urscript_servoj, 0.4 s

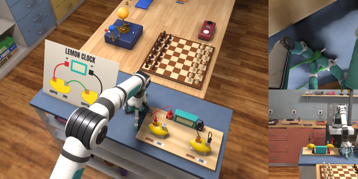R joints 2 51 70 8 61 -106, 722 10 1, -2 12 -99, -18 98 12, 12, tips 0 -14 133, 113 -37 129, 8 11 132, -9 12 133, -112 -36 130. Torso joints 549. Base. Camera 139 -261 1008, 55 26 -79, 42 -91 0
servoj([0.0322, 0.8932, 1.2189, 0.1391, 1.0582, -1.8585])
rq_move(236)
set_thumb([0.000, -0.014, 0.133])
set_index([0.113, -0.037, 0.129])
set_middle([0.008, 0.011, 0.132])
set_ring([-0.009, 0.012, 0.133])
set_little([-0.112, -0.036, 0.130])
set_torso([0.549])
set_base([0.000, 0.000, 0.0000])

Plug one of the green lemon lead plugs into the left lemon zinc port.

servoj([0.0318, 0.8949, 1.2182, 0.1380, 1.0586, -1.8568])
rq_move(255)
set_thumb([0.000, 0.001, 0.121])
set_index([0.104, -0.034, 0.137])
set_middle([0.001, 0.001, 0.123])
set_ring([0.000, 0.000, 0.122])
set_little([-0.102, -0.033, 0.139])
